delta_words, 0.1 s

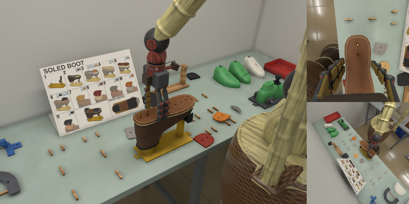R 21 633 877, 0 100 0, -56 0 83, 80. Base. Camera 835, 1 56 83, 100 -2 0

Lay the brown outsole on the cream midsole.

R right 0 tipaway 0 open 8 B500500500
